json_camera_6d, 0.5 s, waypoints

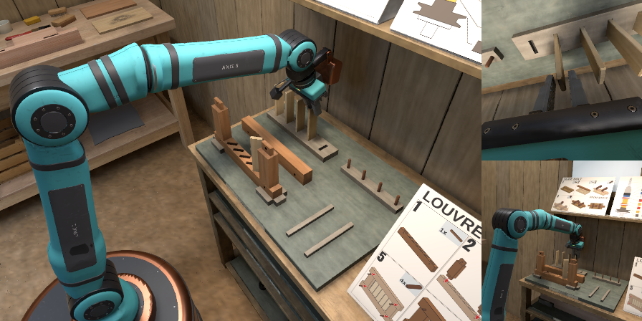R 215 -151 1010, 38 52 77, -53 -56 64, 22. Base. Camera 771, -9 -71 -70
{"arm": {"position": [0.215, -0.151, 1.010], "rotation": [-0.758, 0.650, -0.065, -0.533, -0.559, 0.635], "gripper": 0.022}, "base": [0.000, 0.000, 0.000]}

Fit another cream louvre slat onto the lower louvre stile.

{"arm": {"position": [0.214, -0.158, 1.004], "rotation": [-0.755, 0.652, -0.064, -0.533, -0.555, 0.638], "gripper": 0.000}, "base": [0.000, 0.000, 0.000]}
